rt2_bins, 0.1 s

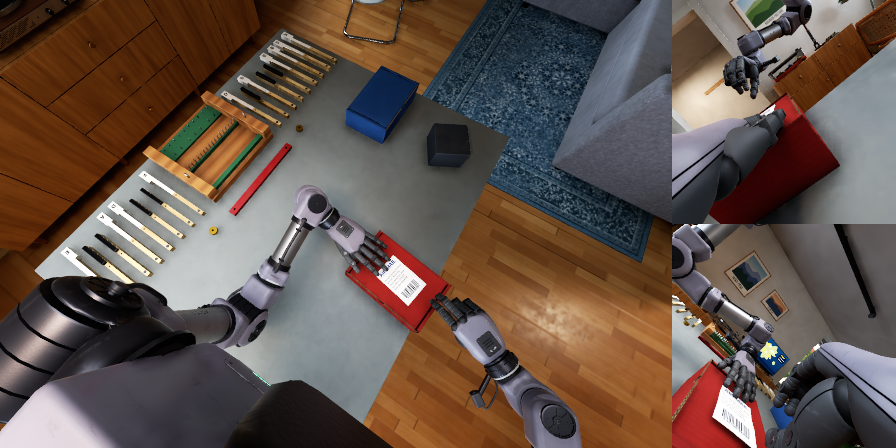R 340 -176 899, 37 60 -71, 14 72 68, 21, tips 15 29 124, 22 65 125, 5 65 125, -11 40 66, -27 38 59. L 359 63 783, -2 -36 -93, 9 93 -36, 30, tips 55 -104 74, 30 -144 97, 5 -154 101, -20 -145 97, -44 -121 86. Base. Camera 204 28 1523, 26 17 -95, 55 -84 0

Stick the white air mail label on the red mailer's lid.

0 128 128 128 112 141 134 200 128 128 128 128 128 128 128 128 128 128 128 128 128 128 128 128 128 128 128 128 128 214 128 128 128 128 128 128 128 128 128 128 128 128 128 128 128 128 128 128
